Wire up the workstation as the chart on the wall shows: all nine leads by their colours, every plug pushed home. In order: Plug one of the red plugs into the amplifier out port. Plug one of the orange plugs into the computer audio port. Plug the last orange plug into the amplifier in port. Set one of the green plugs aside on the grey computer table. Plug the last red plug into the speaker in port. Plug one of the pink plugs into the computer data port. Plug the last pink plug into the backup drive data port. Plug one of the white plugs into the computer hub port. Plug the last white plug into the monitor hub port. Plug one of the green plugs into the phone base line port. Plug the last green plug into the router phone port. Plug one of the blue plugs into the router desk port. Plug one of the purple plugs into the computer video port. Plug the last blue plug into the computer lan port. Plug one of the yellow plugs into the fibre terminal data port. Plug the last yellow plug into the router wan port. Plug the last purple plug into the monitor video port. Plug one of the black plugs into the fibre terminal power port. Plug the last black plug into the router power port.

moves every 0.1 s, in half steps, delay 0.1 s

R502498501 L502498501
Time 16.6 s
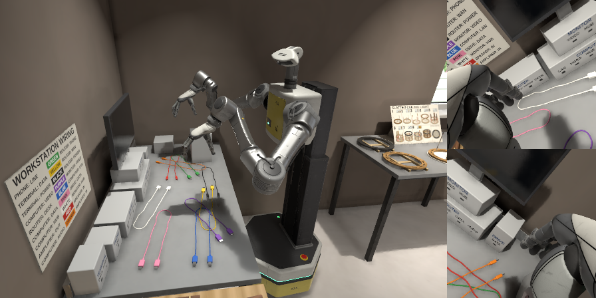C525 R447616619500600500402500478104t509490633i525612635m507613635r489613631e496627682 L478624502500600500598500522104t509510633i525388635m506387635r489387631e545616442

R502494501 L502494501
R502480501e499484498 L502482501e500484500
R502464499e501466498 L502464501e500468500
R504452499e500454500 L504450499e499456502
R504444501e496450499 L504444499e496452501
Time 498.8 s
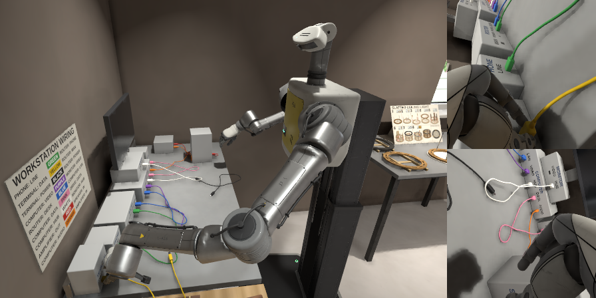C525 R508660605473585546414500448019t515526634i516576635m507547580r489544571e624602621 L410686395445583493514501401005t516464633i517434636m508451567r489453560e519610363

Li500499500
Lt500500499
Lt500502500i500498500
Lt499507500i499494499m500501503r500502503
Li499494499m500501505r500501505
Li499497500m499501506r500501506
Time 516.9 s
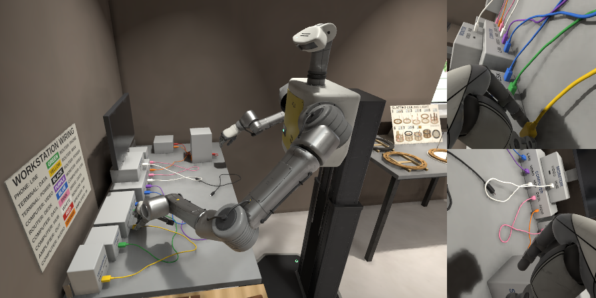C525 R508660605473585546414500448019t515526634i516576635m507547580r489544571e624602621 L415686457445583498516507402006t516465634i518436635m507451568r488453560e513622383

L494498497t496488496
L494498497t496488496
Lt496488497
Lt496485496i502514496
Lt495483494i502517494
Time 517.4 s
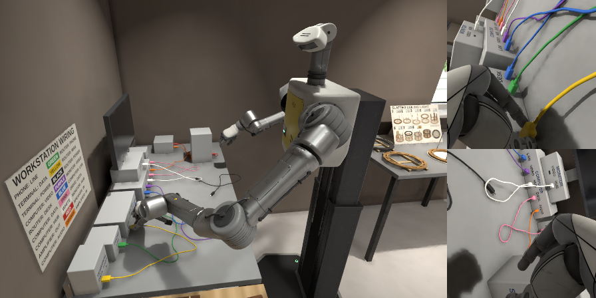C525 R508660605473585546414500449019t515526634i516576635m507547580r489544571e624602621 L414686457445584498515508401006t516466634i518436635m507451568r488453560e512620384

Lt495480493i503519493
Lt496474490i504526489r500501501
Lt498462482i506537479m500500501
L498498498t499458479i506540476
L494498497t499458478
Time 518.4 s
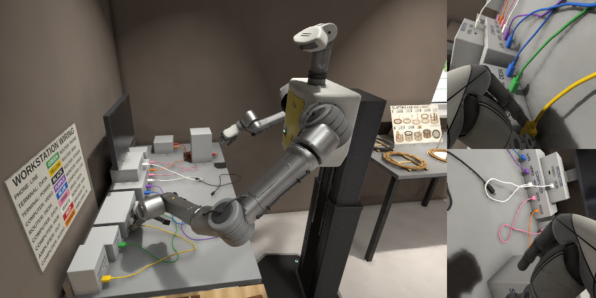C525 R508659605473585546414500448019t515526634i516576635m507547580r489544571e624602621 L412686456445584498516508402004t516464633i519436635m507452567r488454560e510619385

Lt496459479
Lt496459479
L496498496t506459479i507540476
L502498498t506459479
L504498498t505459479
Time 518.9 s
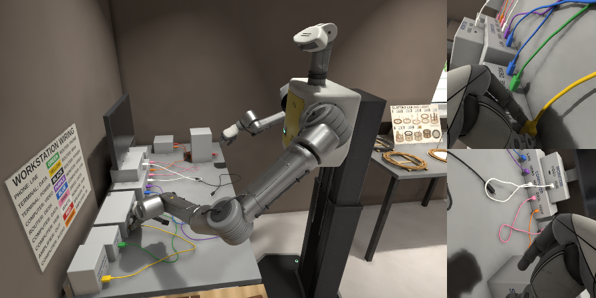C525 R508660605473585546414500448019t515526634i516576635m507547580r489544571e624602621 L411686456445584498516507402004t516463633i518435635m507452567r488454560e509618385

L506498499t505459479
L506496499t505459479
Lt505459479
Lt505459479
Lt505459479
Rt500501500i500498500 Lt503468486i506532484
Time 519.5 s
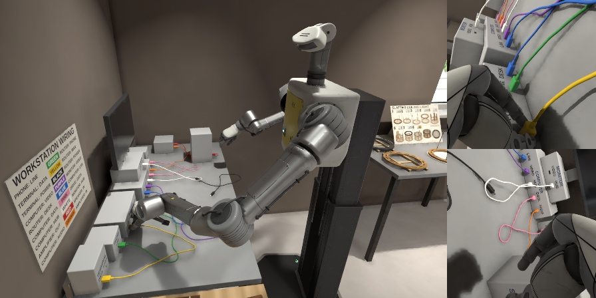C525 R507660605473585546414500448019t515526634i516576635m507547580r489544571e624602621 L411686456445584498515507401004t516464633i517436635m507452567r488454560e510619385

Rt500505499i500496499 Lt501489496i502512496
Rt500501500i500499500 Lt500501500i500499500
hold
hold
Lt500500499i500500499
Ri500499500 Lt500502499i500498499
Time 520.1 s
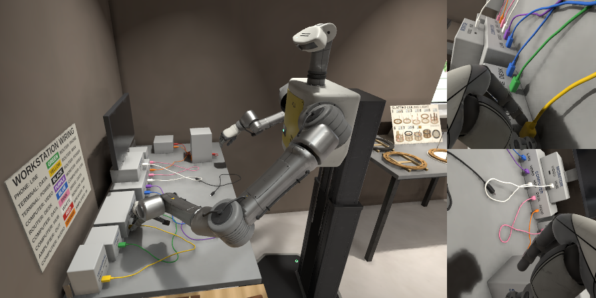C525 R508660605473585546414500448017t515528634i516575635m507547580r489544571e624602621 L412686456445584498516508402008t516466634i517433636m507452567r488454560e510619385

Lt499507500i499494500m500501503r500501503
Lt498509501i499491500m500501505r501502506
Lt499506501i499494500m500503506r501502508
Li500498500m500501508r500501507
Lm500500507r500501505
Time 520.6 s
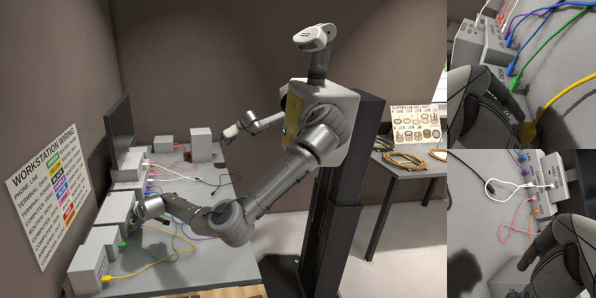C525 R508660605473585546414500448017t515528634i516574635m507547580r489544571e624602621 L412686456445584498516508402019t514474634i516424635m507454575r489456568e510619385

Lm500500503r500500503
Lm500499502
R501498494500498500500 L504496500m500499502
R490502473498486500500 L510478501494502499500
R477504446496472498500 L516458501490502499500
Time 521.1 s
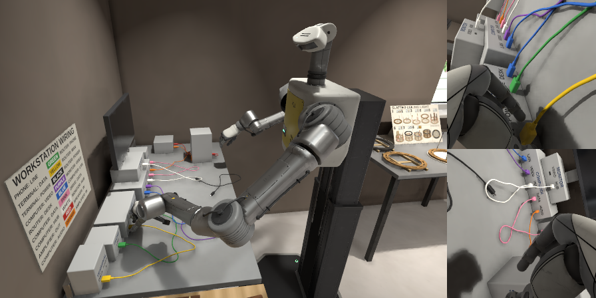C525 R507660604472585545415500447017t515528634i516574635m507547580r489544571e624602621 L412685456445584497515507401019t514474634i516424635m507453580r489456571e510619385

R465508419494460495500 L528440502490502497500
R458510402494450495500 L540434497492502497500
R457510394494446495500 L547434488496500498500
R459510392494444495500 L552438478500498496500
R461510390495444494500 L555442469501498494500
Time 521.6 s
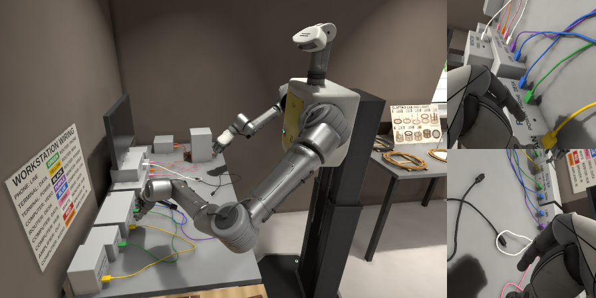C525 R496663579460587528444501417017t515527634i516574635m507547580r489544571e604596630 L422669455447584492515500401020t514474634i516424635m507453580r489456571e513616376

R465512391495444494500 L556448461501498494500
R471512389495444494500e367490503 L552454452503498494500
R476510387497444494500e368500491 L553460444503496494500
R482510386497444494500e367502480 L551464440501496494500
R486510384497444494500e366508468 L552468438501496492500
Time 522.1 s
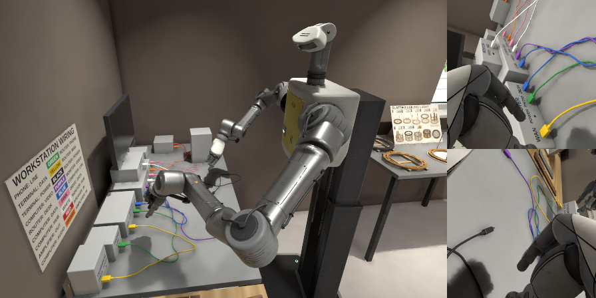C525 R487668545456590502498501400017t515527634i516574635m507547580r489544571e563595631 L437655442451587491518500402020t514474634i516424635m507453580r489456571e524607357

R490512383499444494500 L550472436501494492500
R492512381499444494500 L548474434503494494500
R494512379501444494500 L548478432503494494500
R497512377501444494500 L548480430501494492500
R498512379503444494500 L546484430501494492500
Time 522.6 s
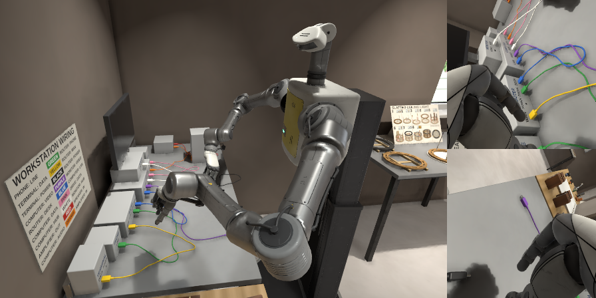C525 R485672516463592483543501410017t515527634i516574635m507547580r489544571e536599620 L449649426455589490523500403020t514474634i516424635m507453580r489456571e535599345

R498512379502446496500 L544484430503494494500
R500512380502448496500 L544486428503492494500
R502512382502448496500 L544488428501492494500
R504512382502450498500 L544490430501492494500
R508512382502450498500 L542492429503492494500
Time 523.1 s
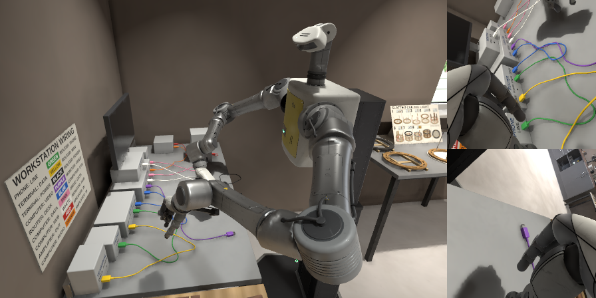C525 R485677479480593469584500446017t515527634i516574635m507547580r489544571e503606584 L462646404461591488530500405020t514474634i516424635m507453580r489456571e554581331

R510512382502452498500 L542492429503492494500
R512512383502452500500 L540492429501492494500
R513512393502456500500 L538494435501492494500
R514510407502462500500 L533496445503492494500
R514506427502470500500 L528498456500494496500
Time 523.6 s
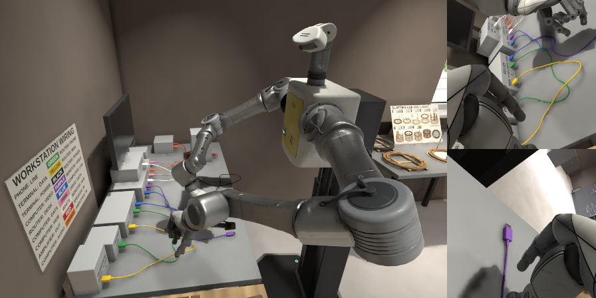C525 R489681448496594466599499486017t515527634i516574635m507547580r489544571e493609545 L473645385467593487537501407020t514474634i516424635m507453580r489456571e567563327

R513504447500480502500 L521496468500496496500
R508502473500490502500 L513498485
R503498492
hold
hold
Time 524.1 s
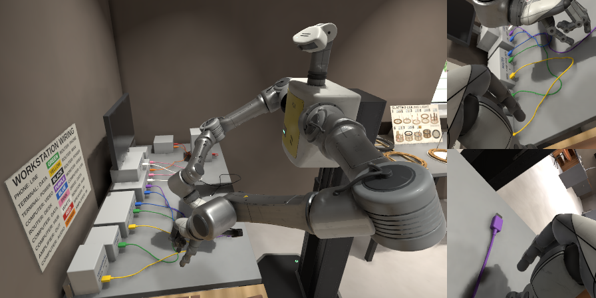C525 R490681441499594466600500496017t515527634i516574635m507547580r489544571e493609534 L475645381469594487539500408020t514474634i516424635m507453580r489456571e569558327

hold
hold
hold
R502500504 L504498504
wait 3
R504524502e505506488
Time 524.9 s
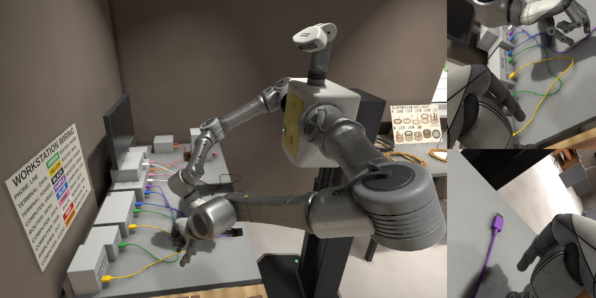C525 R490681441499594466600500496017t515527634i516574635m507547580r489544571e493609534 L475645381469594487539500408020t514474634i516424635m507453580r489456571e569558327

R504548502
R504544502
R503530506
R501514512
R502504522
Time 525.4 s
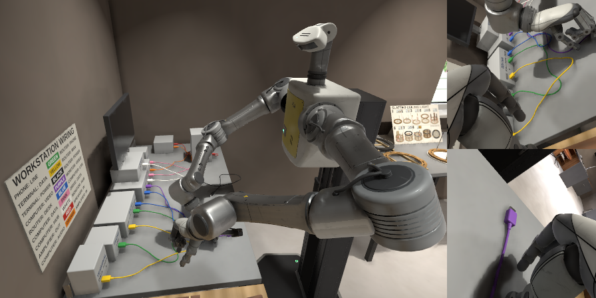C525 R491691442499594466600500496017t515527634i516574635m507547580r489544571e495613532 L475645381469594487539500408020t514474634i516424635m507453580r489456571e569558327

R503500540
R505500555500502500500
R508500565500504500500
R510500569500504500500e500496568
R512500569500504500500e502494568
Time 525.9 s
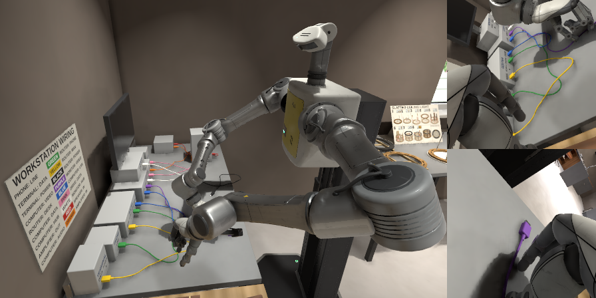C525 R491691454498594466600500494017t515527634i516574635m507547580r489544571e495614548 L475645381469594487539500408020t514474634i516424635m507453580r489456571e569558327

R514500569500504500500e506496567
R516500570500504500500
R516500568500504500500
R518500566500504498500
R517500562500504498500
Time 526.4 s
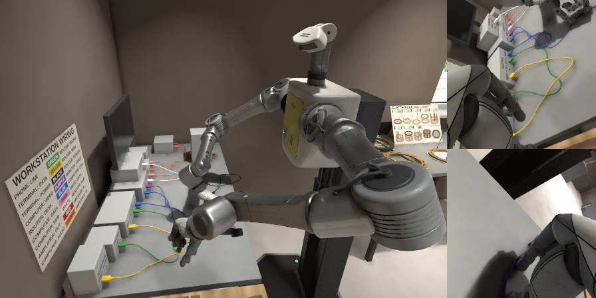C525 R495691472496594465600500490017t515527634i516574635m507547580r489544571e499613567 L475645381469594487539500408020t514474634i516424635m507453580r489456571e569558327

R516500552
R512498541
R506484523496492500500 L502498502
R503466506490482501500
R511450489484474501500e484478495
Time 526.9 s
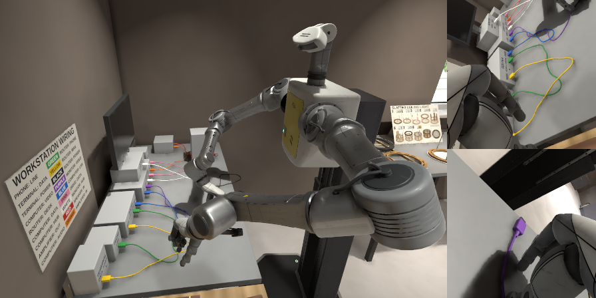C525 R498690482497593464600500491017t515527634i516574635m507547580r489544571e501611575 L475645381469594487539500408020t514474634i516424635m507453580r489456571e569558327

R518444475482468500500
R523452462484468499500
R528462454486468497500
R526478458486470497500
R519490466488474497500
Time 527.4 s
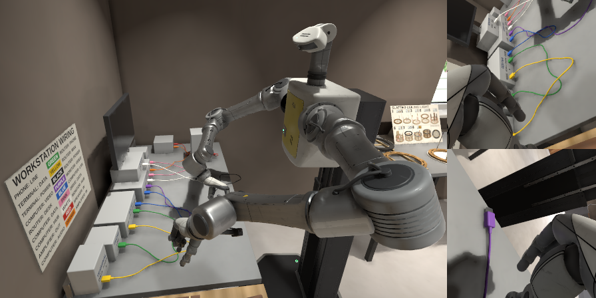C525 R503677474509587452598500519017t515527634i516574635m507547580r489544571e497608570 L475645381469594487539500408020t514474634i516424635m507453580r489456571e569558327

R512496481492484497500
hold
hold
hold
R497488530504510502500
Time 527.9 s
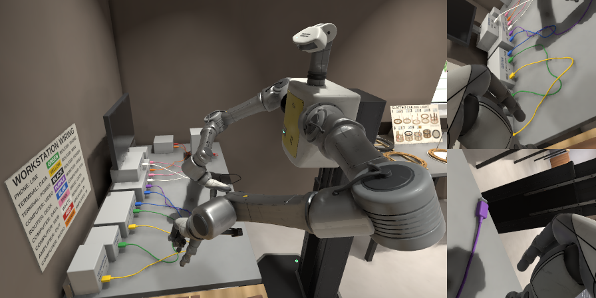C525 R506676469517584448595500531017t515527634i516574635m507547580r489544571e496609564 L475645381469594487539500408020t514474634i516424635m507453580r489456571e569558327

R491474559508522503500
R489462585510530501500e518458594
R487454603512536501500e527448607
R485450609514540501500e537444610
R483452609514540499500e543442604
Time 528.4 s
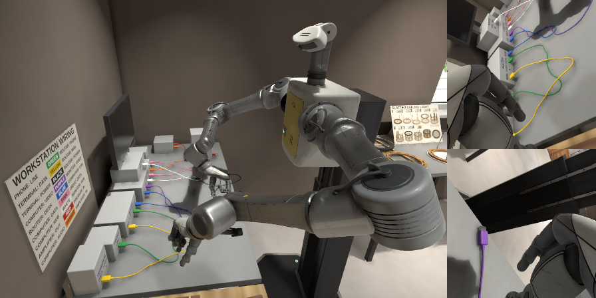C525 R502669486504588452600500510017t515527634i516574635m507547580r489544571e500601584 L475645381469594487539500408020t514474634i516424635m507453580r489456571e569558327

R483452607514540497500e548438596
R483452607514540497500e555436589
R483452607512540495500e557432579
R483452607512540495500
R481452607513538493500
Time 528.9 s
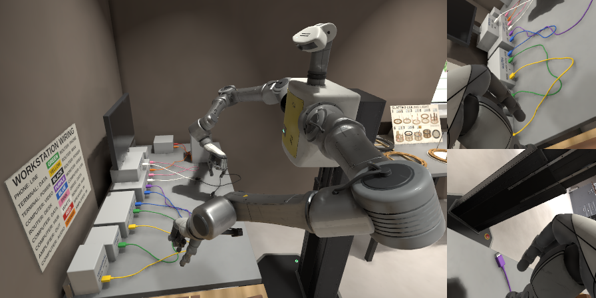C525 R496656516490593466596500471017t515527634i516574635m507547580r489544571e514583611 L475645381469594487539500408020t514474634i516424635m507453580r489456571e569558327

R481454607513538493500
R481458599513536493500
R484462587511532493500
R486468569508526495500
R490476551506520495500
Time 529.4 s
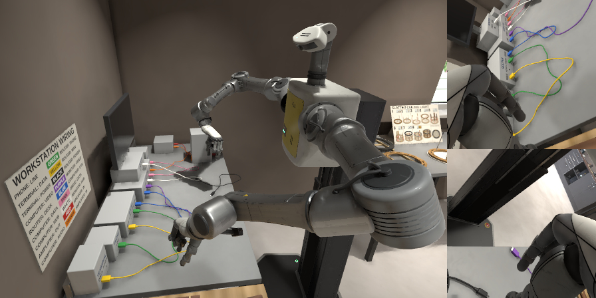C525 R491644544486597481580500440017t515527634i516574635m507547580r489544571e532566625 L476645381469594487539500408020t514474634i516424635m507453580r489456571e569558327

R496488528
R501496508
R502500502500500500500
hold
B500499499
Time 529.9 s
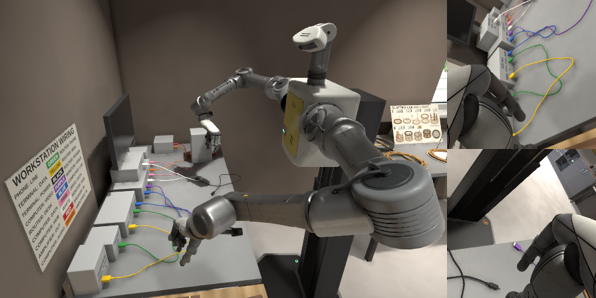C525 R489641551487598485574500433017t515527634i516574635m507547580r489544571e536563627 L475645381469594487539500408020t514474634i516424635m507453580r489456571e569558327

R502498500 B502491496
B504476491
B506462486
B507453482
B508450481
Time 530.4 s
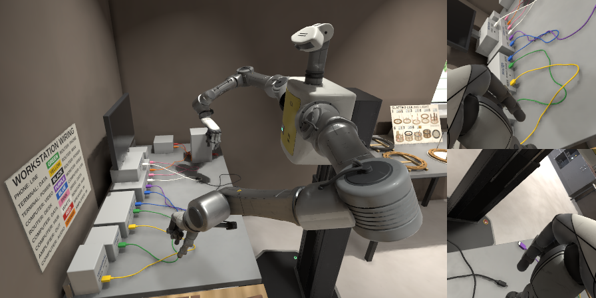C525 R490640566486598485572500431017t515527634i516574635m507547580r489544571e540563645 L470645396468594488536500407020t514474634i516424635m507453580r489456571e560559343

B507453482
B506464486
B504480492
hold
hold
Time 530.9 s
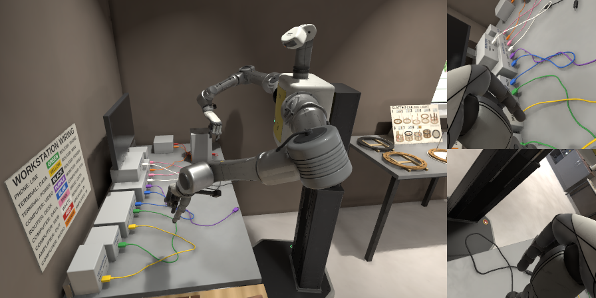C525 R491641592485598485569499427017t515527634i516574635m507547580r489544571e543563663 L463644424468594489531499405020t514474634i516424635m507453580r489456571e552558361

L502500494
hold
hold
hold
hold
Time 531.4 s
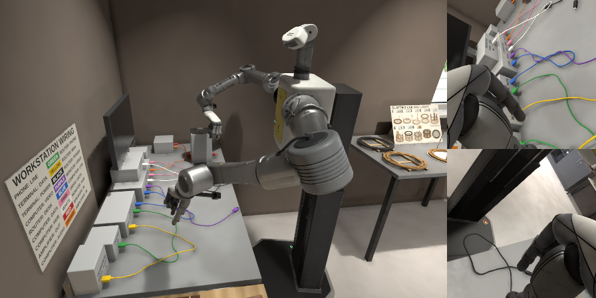C525 R491641590485598486569500427017t515527634i516574635m507547580r489544571e543563663 L463645422468594489531500405020t514474634i516424635m507453580r489456571e552558361

hold
L520502518500514502500
L540506544500530502500
L552506558498544504500
L556508562500552506500
